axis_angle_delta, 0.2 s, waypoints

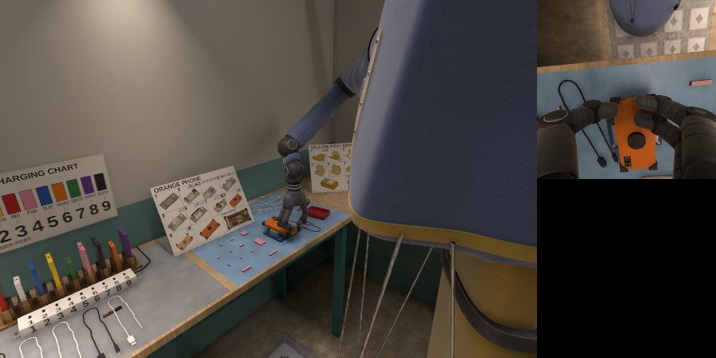R 413 -446 54, 0 0 -100, 61 79 0, 23, tips 0 -23 159, 15 22 160, -15 22 160. Base. Camera 155 648 676, 30 -89 -33, -95 -30 -5

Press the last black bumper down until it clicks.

position: 0.0 0.0 0.0; gripper: 2.3; thumb: 0.0 0.0 0.0; index: 0.0 0.0 0.0; middle: 0.0 0.1 0.0
base: 0.0 0.0 0.0
